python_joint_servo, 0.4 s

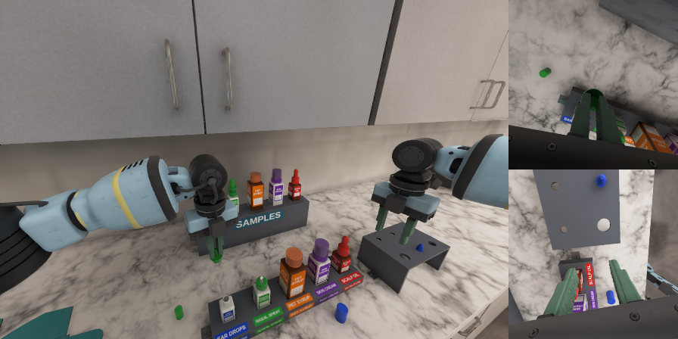R joints 142 49 -111 82 107 -93 91, 555 -356 169, -1 0 -100, -88 -48 1, 44. L joints 121 24 -83 89 -85 99 -83, 528 97 137, 1 0 -100, 52 -85 0, 9. Torso joints 424. Base. Camera 198 0 473, 94 0 -34, 0 -100 0
right.servo_j([2.472, 0.855, -1.937, 1.427, 1.875, -1.620, 1.597])
right.gripper.move(0.044)
left.servo_j([2.106, 0.418, -1.452, 1.546, -1.487, 1.729, -1.456])
left.gripper.move(0.009)
torso.move(0.424)
base.move(0.000, 0.000, 0.000)

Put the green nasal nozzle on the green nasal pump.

right.servo_j([2.407, 0.898, -1.933, 1.203, 1.813, -1.631, 1.219])
left.servo_j([2.150, 0.212, -1.450, 1.506, -1.441, 1.726, -1.285])
left.gripper.move(0.000)
